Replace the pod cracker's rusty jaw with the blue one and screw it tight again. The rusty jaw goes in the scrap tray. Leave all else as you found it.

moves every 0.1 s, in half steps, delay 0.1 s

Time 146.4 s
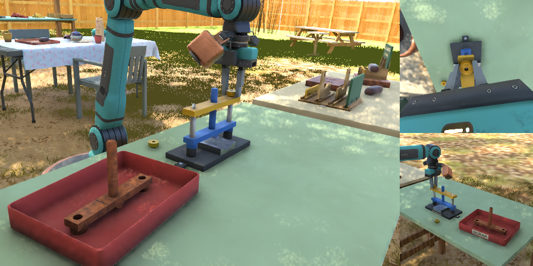C520 R524556484500600499587500451028

R498500501500546500500
R497500500502546499500
R497500500502546499500
R497500500502544499500
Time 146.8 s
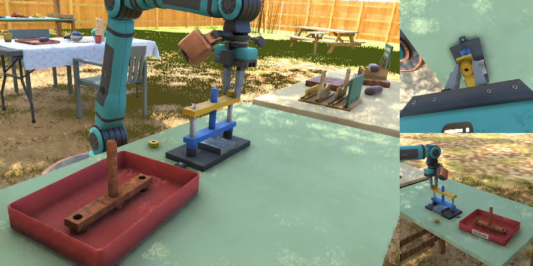C520 R524556484500600499572500430027

R497500500500498500500
hold
hold
hold
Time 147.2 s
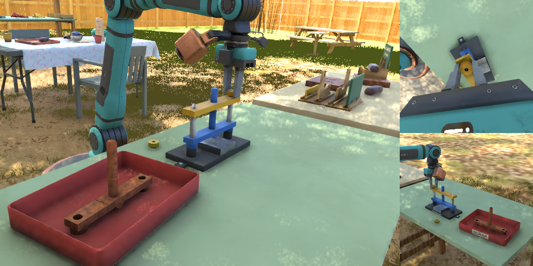C520 R524556484500600500565500424027

hold
R497500500500522500500
R497500500500544500500
R497500500500546500500
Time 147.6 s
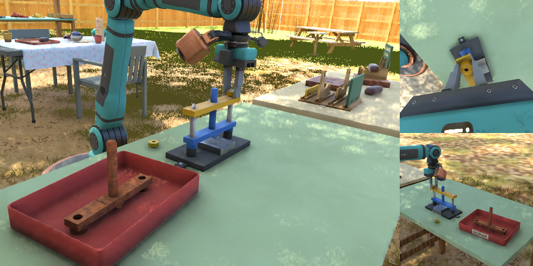C520 R524556484500600500566500425027

hold
hold
hold
hold
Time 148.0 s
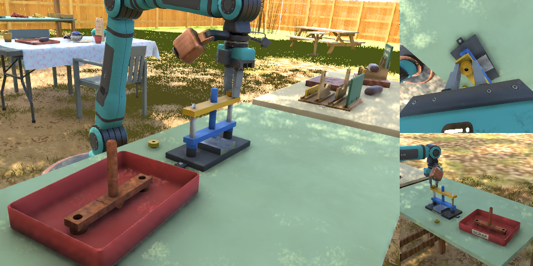C520 R524556484500600500552500415027

R497500500500506500521
hold
hold
R497498502
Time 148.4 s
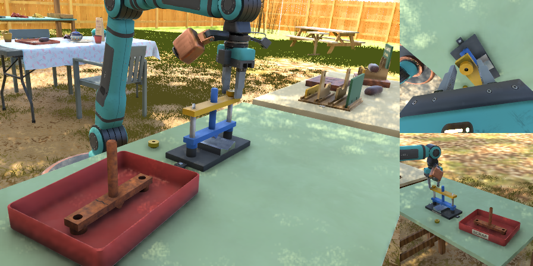C520 R524557484500600500551500414048

R497494502
R496476501499498498500
R497454500499490498500
R490420497500460500500
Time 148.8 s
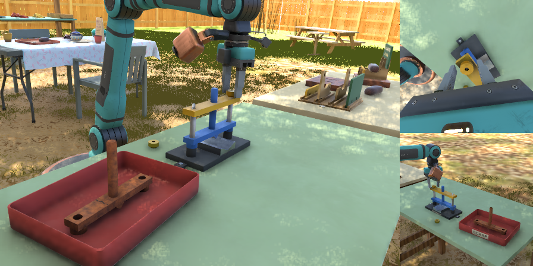C520 R524556484500600500550500413048

R482394496500426500500
R464376491500398500500
R446374487500384500500
R426382480500380500500
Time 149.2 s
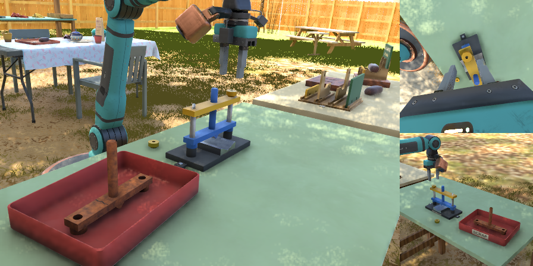C520 R522540483500600500576500435048

R408396475500378500500
R390420471500378500500
R379446469500380500500
R375484467500382500500
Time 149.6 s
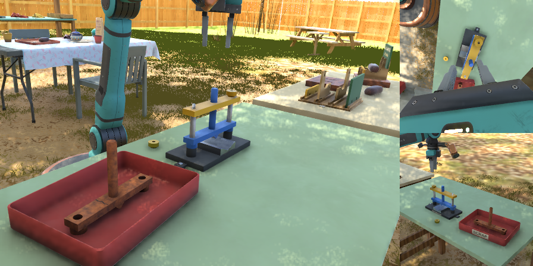C520 R508522479500600500600500499048

R379520466500384500500
R391560468500382500500
R401588473500380500500
R418610478498378501500
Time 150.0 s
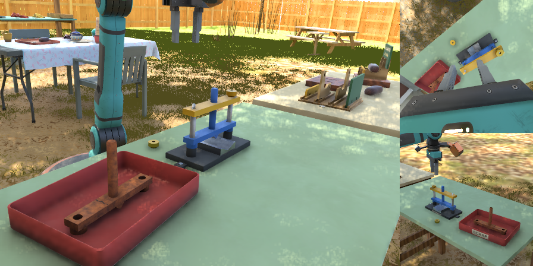C520 R489523474500600500579500562048

R433624482498378501500
R448632486500378500500
R460638489500378500500
R470640492500378500500
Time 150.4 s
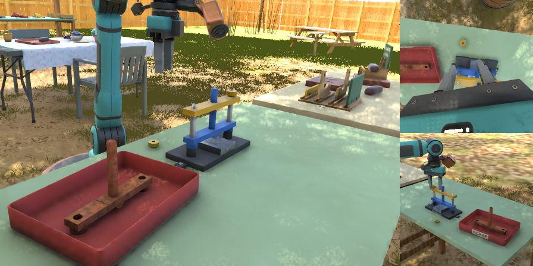C520 R477543470500600500520500598048

R476638495500378500500
R483636497500380500500
R488630497500388500500
R492606499500412500500
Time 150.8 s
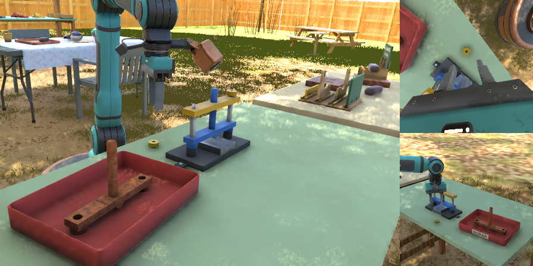C520 R473566469500600499452500588048

R496578501500440500500
R497544500500468500500
hold
R497506500
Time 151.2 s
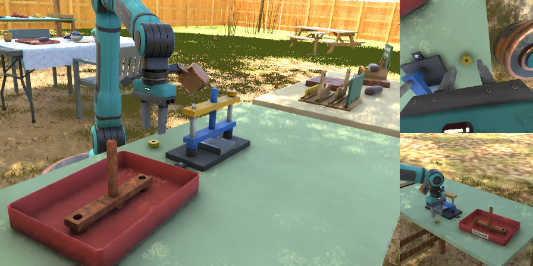C520 R473581469500600499420500560048

hold
hold
R498514501502500499500
R498526501
R497538500
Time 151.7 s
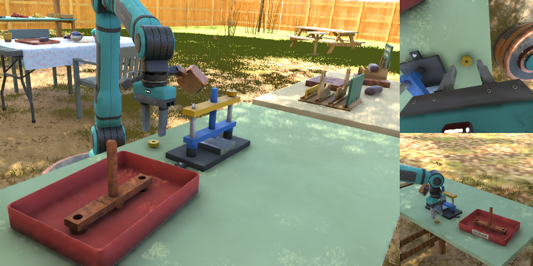C520 R473582469500600499419500559048

R497540500
R497538500
R496534501
R497522502
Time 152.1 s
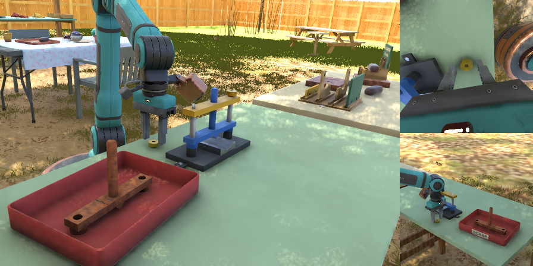C520 R473588469500600500419500559048

hold
hold
hold
R497500500500500500460
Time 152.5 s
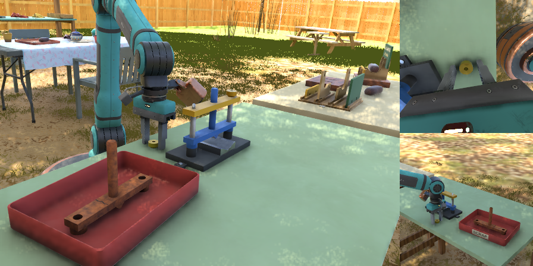C520 R473591469500600500419500559048

R497500500500500500460
R497500500500500500460
hold
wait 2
R497482500500498500500
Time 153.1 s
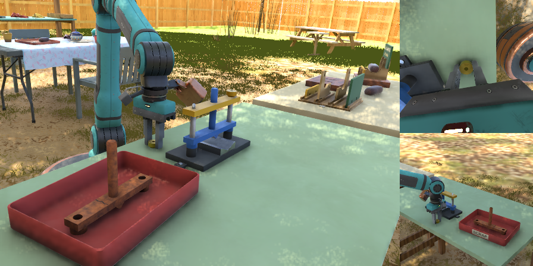C520 R472591469500600500419500559028

R499462498500494500500
R502432496500482500500
R509408491500470500500
R517392485500460500500
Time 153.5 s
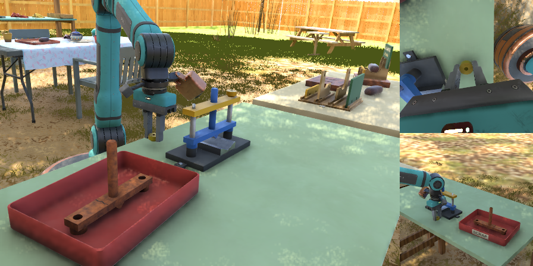C520 R473584469500600500416500554028

R526384478500456500500
R538386470500454500500
R547390463500454500500
R557396456500454500500
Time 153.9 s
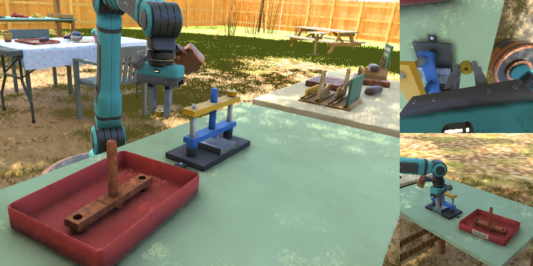C520 R478565465500600500405500531028

R564406449500454500500
R571420444500456500500
R574438442500458500500
R567462449500464500500
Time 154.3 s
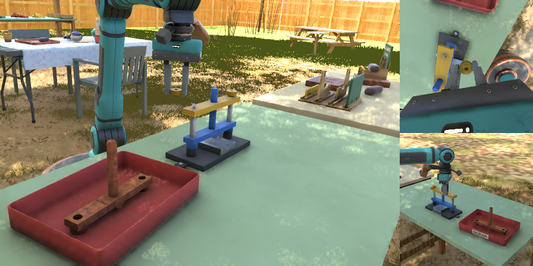C520 R489550457500600500400500506028

R554488458500472500500
R533510471499480498500
R520524483499486498500
R507522493
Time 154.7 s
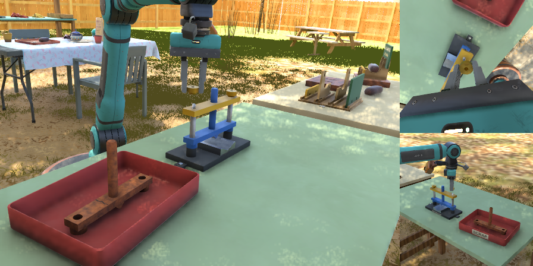C520 R498548450500600500401500490028

R502514499500496500500
R497504500500498500500
R497500500
hold
hold
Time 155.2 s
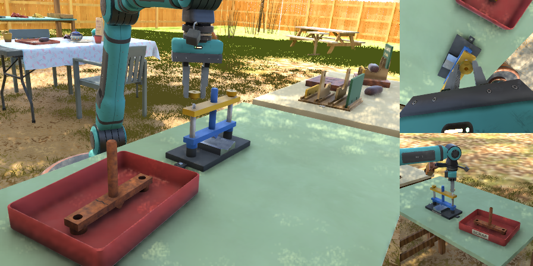C520 R498550450500600500401500487028

R497508500
R498514501
R498520501
R498520501
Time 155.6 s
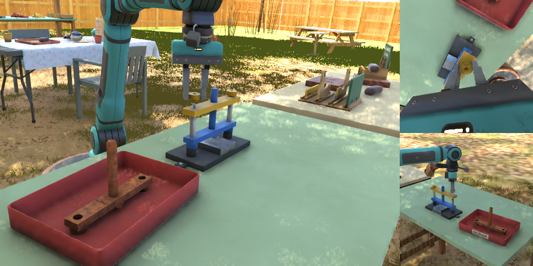C520 R499552449500600500401500487028

R496518501
R496518501500504500500
R497512500500528500500
R497506500500558500500
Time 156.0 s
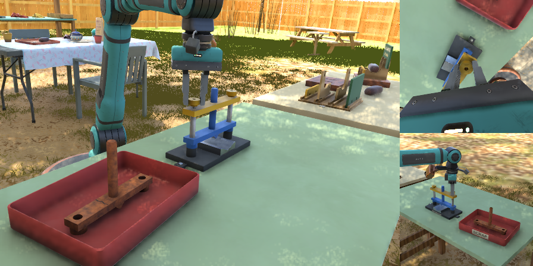C520 R498555450500600500401500488028

R497504500500594500500
R497504500500620500500
R497504500500638500500
R497504500499644498500
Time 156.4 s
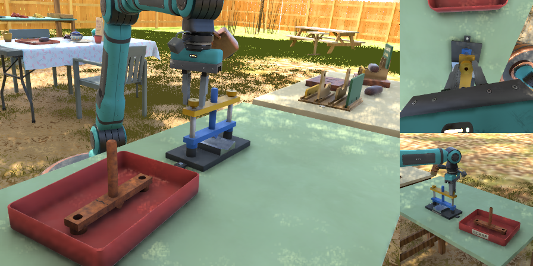C520 R499555450500600500408500540028

R497504500499644498500
R497504500499644498500
R497504500500644500500
R497504500500646500500
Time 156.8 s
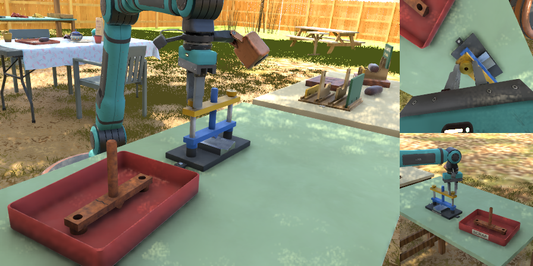C520 R499555449500600500467500595028

R497504500500646500500
R497504500500646500500
R497504500500644500500
R497504500500644500500
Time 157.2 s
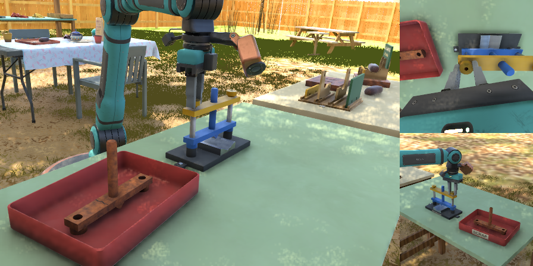C520 R499555449500600500548500588028

R497504500500646500500
R497504500500646500500
R497504500500646500500
R497504500500644500500
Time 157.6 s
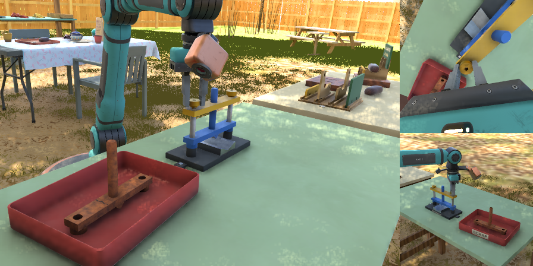C520 R499555449501600500597499524028

R497504500501644502500
R497504500501644502500
R497504500501646502500
R497504500500646500500
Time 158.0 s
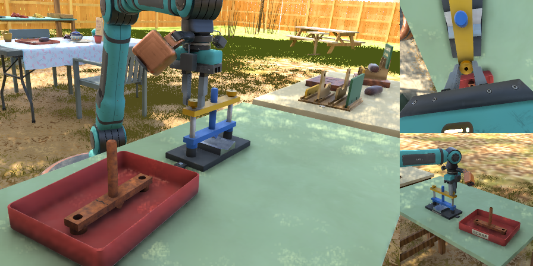C520 R498555449500600500583500444028

R498502501500646500500
R498502501500644500500
R498502501500644500500
R498502501502642499500
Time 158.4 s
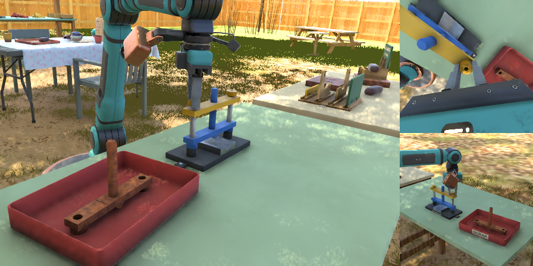C520 R498555449500600500515500401027

R498502501502628499500
R498502501500606500500
R497502500500570500500
hold
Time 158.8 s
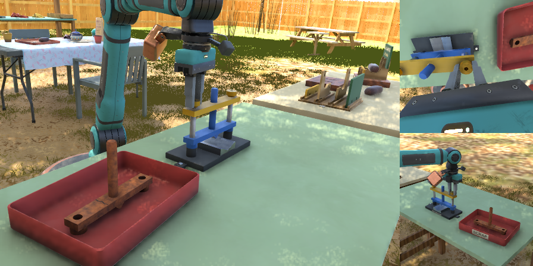C520 R498555450500600500448500415027

hold
hold
hold
hold
R497500500
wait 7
R497500500500472500511
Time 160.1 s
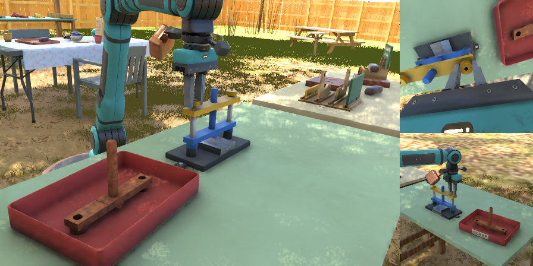C520 R498555450500600500439500420027

R497502500500440500500
R497502500500404500500
R498502501500378500500
R498500501500364500500
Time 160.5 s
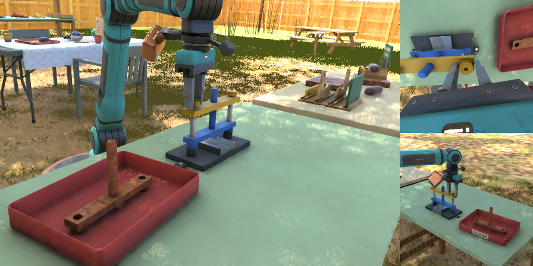C520 R498556449500600500463500407038

R498500501500358500500
R497498500499356498500
R497498500499356498500
R497498500499356498500
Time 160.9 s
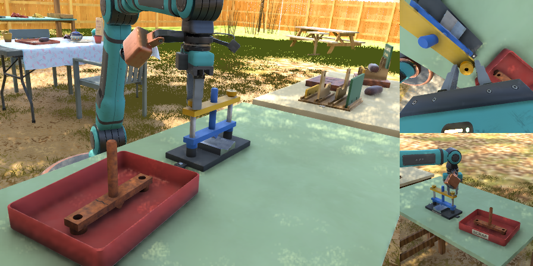C520 R498556450500600500541500409038

R497500500500356500500
R497500500500356500500
R497500500499356498500
R498498501499356498500
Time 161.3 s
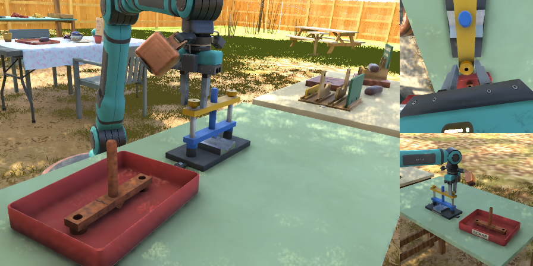C520 R498556449500600501595500469038

R498498501499356498500
R497500500499356498500
R497500500499358498500
R496500501499358498500
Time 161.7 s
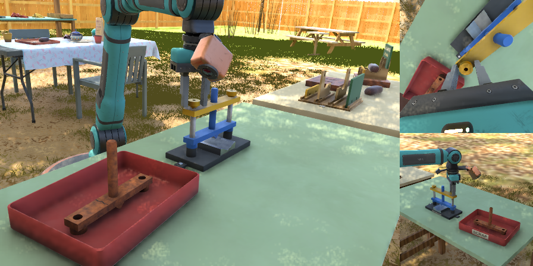C520 R499556449500600500587500549038

R496498501500356500500
R497498500500356500500
R497500500502356499500
R497500500502356499500
